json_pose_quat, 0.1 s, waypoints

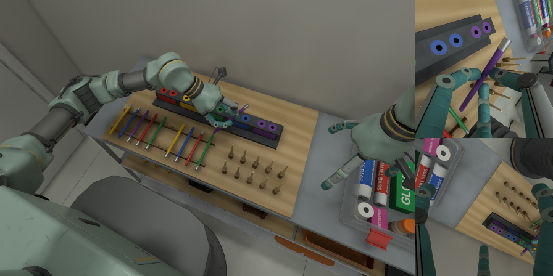R 460 -349 1092, 0 0 -100, -13 99 0, 142, tips 0 -82 147, 71 41 147, -71 41 147. L 534 -41 959, 17 -68 -71, 13 -70 71, 16, tips 0 17 147, 12 -7 147, -15 -9 146. Base. Camera 161 -168 1565, 40 24 -89, 45 -89 -4
{"right": {"position": [0.460, -0.349, 1.092], "rotation": [0.000, -0.064, 0.998, 0.001], "gripper": 0.142, "thumb": [0.000, -0.082, 0.147], "index": [0.071, 0.041, 0.147], "middle": [-0.071, 0.041, 0.147]}, "left": {"position": [0.534, -0.041, 0.959], "rotation": [0.378, 0.919, 0.095, 0.054], "gripper": 0.016, "thumb": [0.000, 0.017, 0.147], "index": [0.012, -0.007, 0.147], "middle": [-0.015, -0.009, 0.146]}, "base": [0.000, 0.000, 0.000]}

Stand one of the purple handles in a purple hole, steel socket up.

{"right": {"rotation": [-0.003, -0.064, 0.998, 0.002]}, "left": {"position": [0.582, -0.132, 0.974], "rotation": [0.591, 0.769, -0.076, 0.232], "gripper": 0.002, "thumb": [0.000, 0.015, 0.146], "index": [0.006, -0.003, 0.144], "middle": [-0.012, -0.009, 0.145]}}
